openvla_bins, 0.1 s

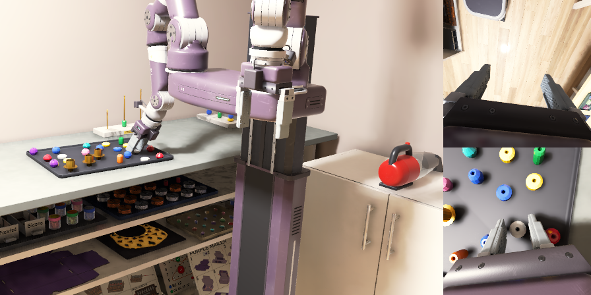R -311 1 1856, -50 72 49, 54 -19 82, 42. L 80 -42 1023, -5 96 27, 69 23 -69, 94. Base. Camera 534, 5 -96 -26

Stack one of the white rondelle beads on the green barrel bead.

128 128 127 128 128 128 59 128 128 128 128 128 128 255 128 128 128
